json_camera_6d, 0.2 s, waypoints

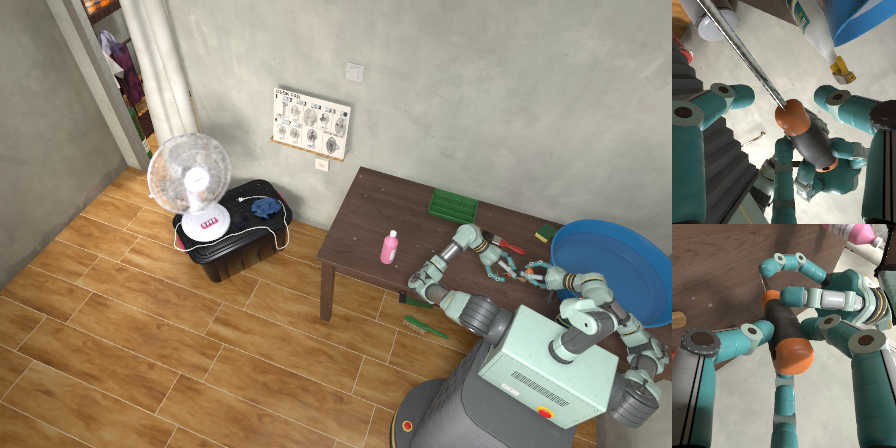R 745 192 1567, -58 -8 81, -36 -87 -35, 25, tips 0 -18 145, 19 12 146, -18 11 146. L 703 202 1625, 73 68 7, 59 -67 45, 57, tips 0 37 146, 31 -18 147, -32 -19 147. Base. Camera 1614, 4 -62 -79
{"right": {"position": [0.745, 0.192, 1.567], "rotation": [-0.728, 0.494, -0.475, -0.359, -0.865, -0.350], "gripper": 0.025, "thumb": [0.000, -0.018, 0.145], "index": [0.019, 0.012, 0.146], "middle": [-0.018, 0.011, 0.146]}, "left": {"position": [0.703, 0.202, 1.625], "rotation": [-0.356, 0.286, 0.890, 0.589, -0.671, 0.451], "gripper": 0.057, "thumb": [0.000, 0.037, 0.146], "index": [0.031, -0.018, 0.147], "middle": [-0.032, -0.019, 0.147]}, "base": [0.000, 0.000, 0.000]}

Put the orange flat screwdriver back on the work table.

{"right": {"position": [0.745, 0.192, 1.567], "rotation": [-0.728, 0.494, -0.474, -0.358, -0.865, -0.351], "gripper": 0.010, "thumb": [0.002, 0.000, 0.136], "index": [-0.025, -0.005, 0.110], "middle": [0.025, -0.005, 0.112]}, "left": {"position": [0.704, 0.202, 1.624], "rotation": [-0.355, 0.294, 0.887, 0.588, -0.667, 0.456], "gripper": 0.057, "thumb": [0.000, 0.037, 0.147], "index": [0.031, -0.018, 0.146], "middle": [-0.032, -0.019, 0.147]}, "base": [0.000, 0.000, 0.000]}
